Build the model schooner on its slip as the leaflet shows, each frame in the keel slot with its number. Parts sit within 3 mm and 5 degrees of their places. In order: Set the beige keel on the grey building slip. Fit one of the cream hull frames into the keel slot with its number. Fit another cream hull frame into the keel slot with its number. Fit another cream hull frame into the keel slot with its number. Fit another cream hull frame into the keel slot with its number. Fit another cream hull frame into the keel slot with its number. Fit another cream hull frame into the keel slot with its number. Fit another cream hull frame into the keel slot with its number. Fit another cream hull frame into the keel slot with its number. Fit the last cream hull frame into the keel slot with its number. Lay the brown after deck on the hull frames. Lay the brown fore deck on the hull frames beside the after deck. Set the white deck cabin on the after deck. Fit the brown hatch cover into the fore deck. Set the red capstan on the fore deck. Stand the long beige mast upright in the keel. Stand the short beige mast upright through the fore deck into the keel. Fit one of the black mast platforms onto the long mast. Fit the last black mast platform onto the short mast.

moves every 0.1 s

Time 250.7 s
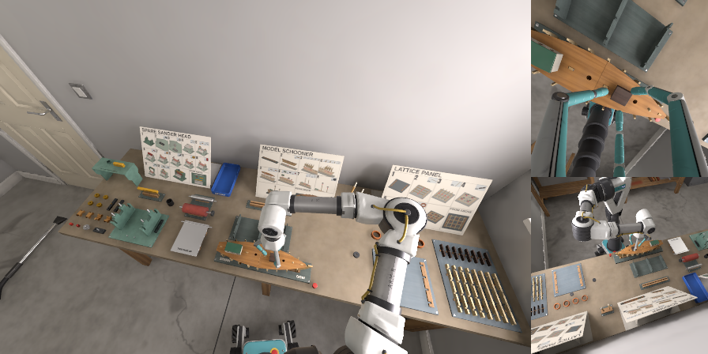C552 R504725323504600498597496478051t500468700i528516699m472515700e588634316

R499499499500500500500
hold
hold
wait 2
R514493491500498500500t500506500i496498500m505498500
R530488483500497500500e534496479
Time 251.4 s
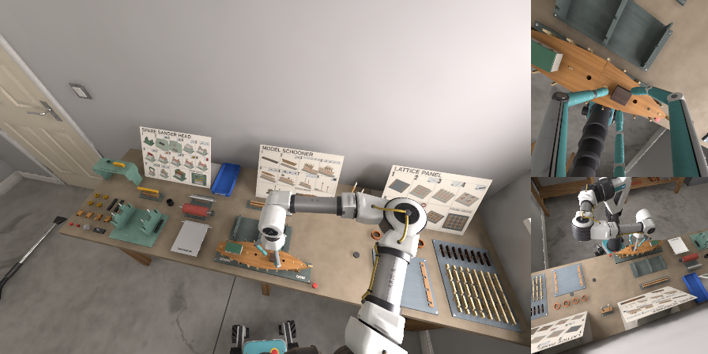C552 R506724322504600498598496478048t500470700i527515699m473515700e590634315

R546488475501495501500t500506500i496498500m505498500e550498467
R554494471501494501500t500504500i496498500m505497500e558505460
R558499470500493501500i496498500e561513454
R559502469500493500500t500502500i499500500m502499500e562516448
R558503469500492500500t500506498i494497498m507496498e558519443
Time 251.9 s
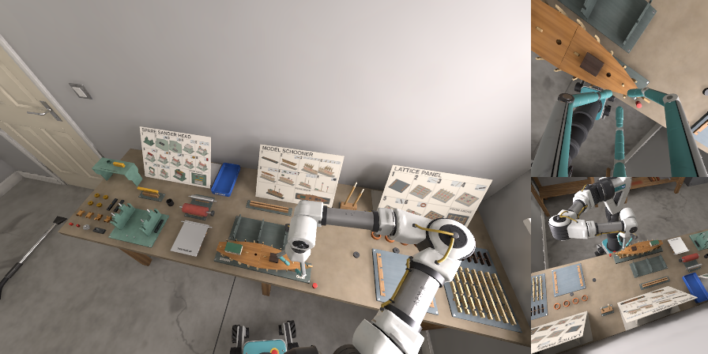C552 R527722312502600500599498487033t500477700i521512699m481511700e613636299

R556506470500492500500t500500499i499499500m500499500e556524438
R549515473500492500500t500498501m499501501e549527440
R540526477500492500500t500497501m497502501
R527536484500493500500
R515542491500494500500
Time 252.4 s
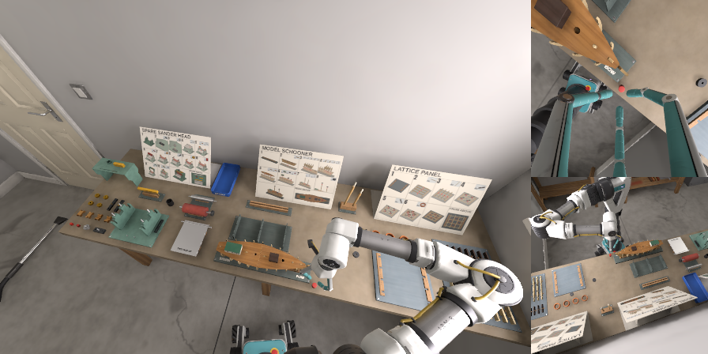C552 R546728303500600500600500497031t500478700i520511699m481511700e630647277

R506545496500494500500
R501543498500495500500
R499530499
R499515499501498500500
R499504499
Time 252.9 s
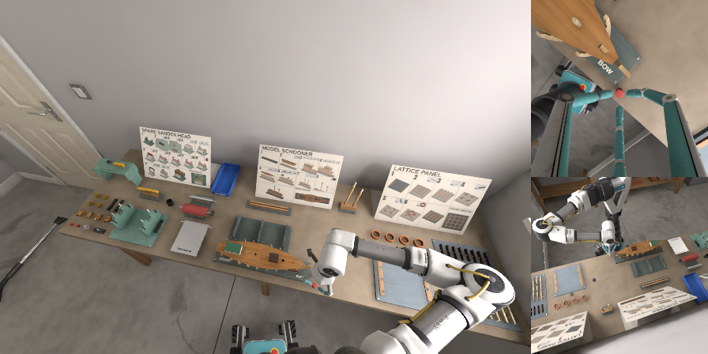C552 R548746301500600500600500504031t500478699i520511699m481511700e631653277

hold
hold
hold
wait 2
R499511499
R499522499e499506502
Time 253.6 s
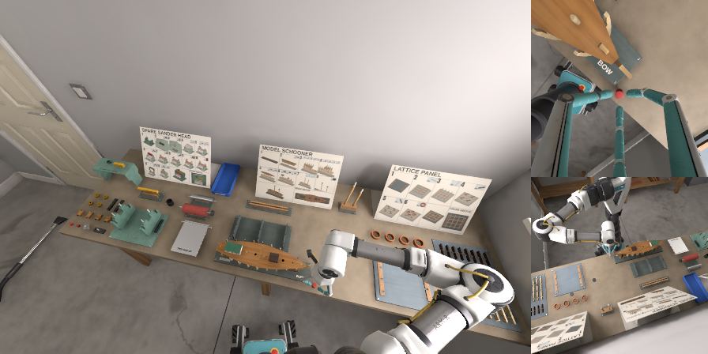C552 R549748301500600501600500505031t500478699i520511699m481511700e631653277

R499526499e499507503
R499522500e500505502
R499514499
hold
hold
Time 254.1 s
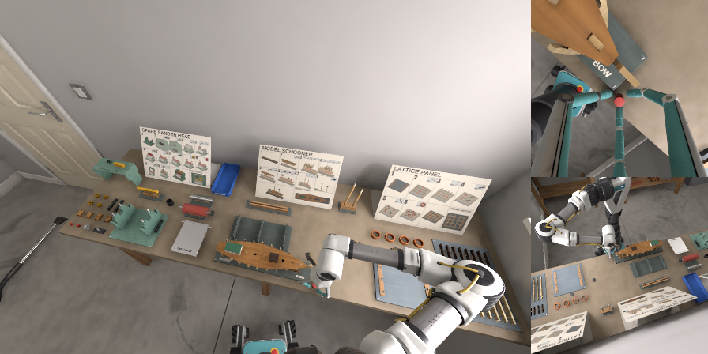C552 R549755301500600501600500505031t500478699i520511699m481511700e630655280

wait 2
Rt500504501i496498502m504497501
Ri496498502
Rt500505500i495498500m505497500
Rt500506499i493496499m506497499
Rm506497499
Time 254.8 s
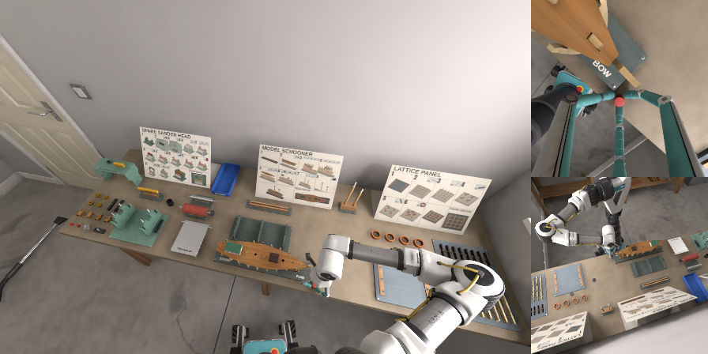C552 R549755301500600501600500505018t500484700i514508700m487507700e630655280

hold
Rt500502500i496497499m504498499
Rt500504500i494496498m505497499
Rt500505499i492495497m507496498
Rt500506499m507496498
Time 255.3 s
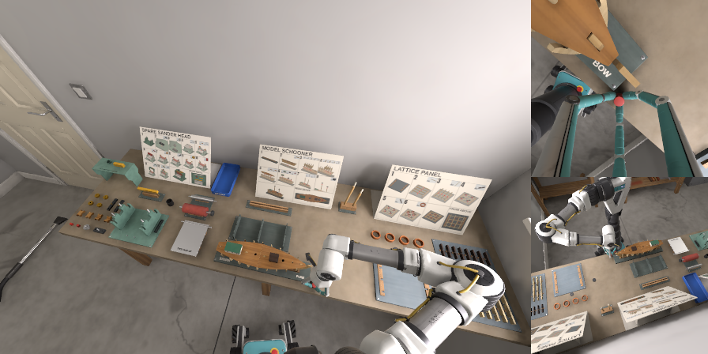C552 R549755301500600501600500505013t500486700i511506700m489506700e630655280

Rt500507498i492496497m508496497
Rt500507497
hold
hold
R499488499
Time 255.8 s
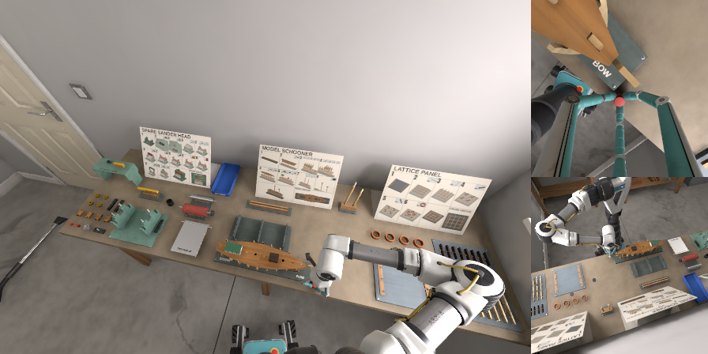C552 R549755301500600501600500505012t500487699i511507700m490507700e630655280

R499475499
R497457500500502500500
R495445502500505500500
R488445507500511500500
R483452511500516500500
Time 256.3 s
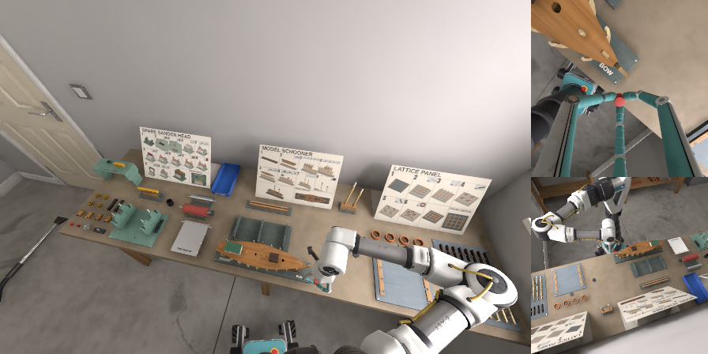C552 R547739302500600501600500499012t500487699i511507700m490507700e631651278

R478464514499520500500e484479521
R476474516499523500500e482480524
R476482515499524499500
R476486515500524500500
R477488516500523500500
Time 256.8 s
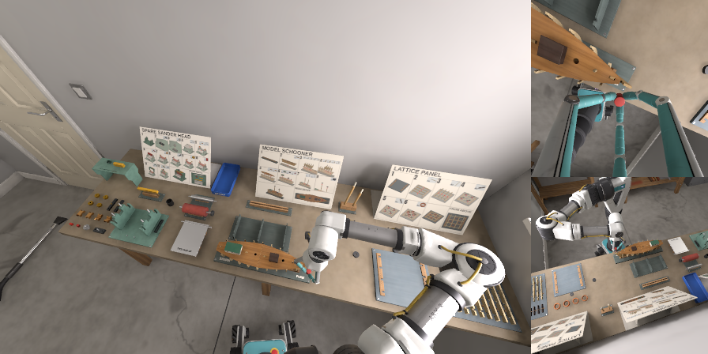C552 R538728309501600500595499468012t500487699i511507700m490507700e623642289

R477489516500523500500
R477490516500523500500
R476490515500524500500
R477491515501524500500e482488516
R479494514501523500500
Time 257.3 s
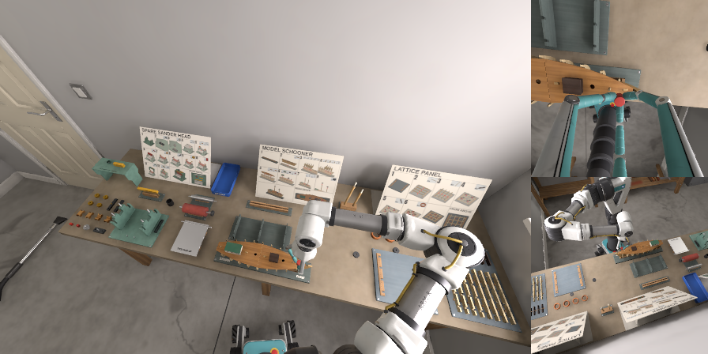C552 R529724316501600500578499438012t500487699i511507700m490507700e614638298

R484502510500523500500
R489509506500522500500
R494510503500516500500
hold
hold
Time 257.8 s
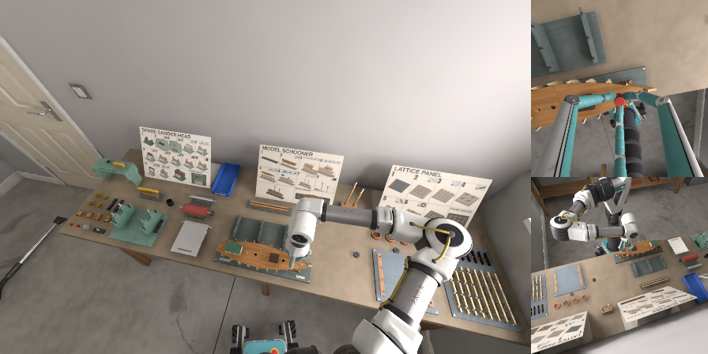C552 R525726319501600499559499419012t500487699i511507700m490507700e609637302

hold
hold
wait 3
R499500498499500500500
R499502497498500500500
R499504498
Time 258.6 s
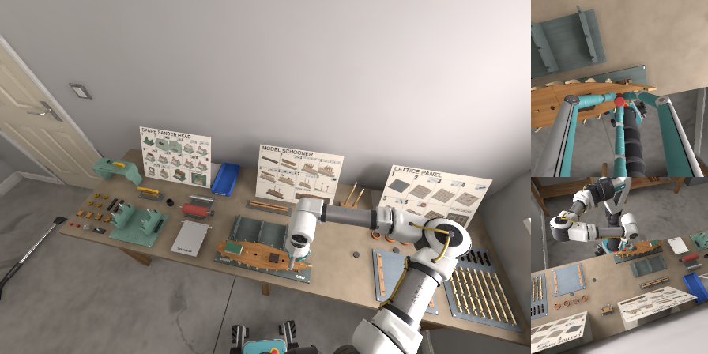C552 R525727318501600498558498419012t500487699i511507700m490507700e609637302

R499505498
R499505499
R499505499
R499504499
hold
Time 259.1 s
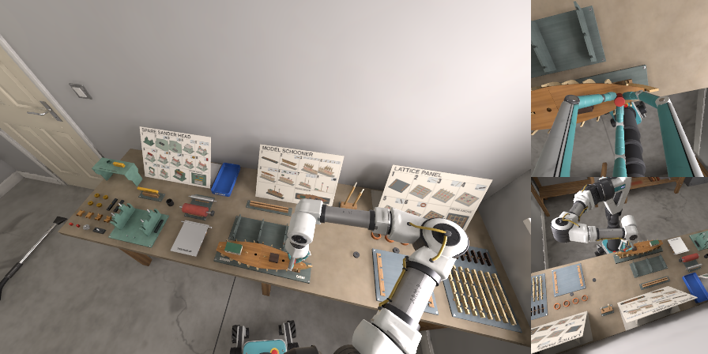C552 R525729318501600497558498419012t500487699i511507700m490507700e609638303

hold
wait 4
R499501499
R499504499
hold
hold
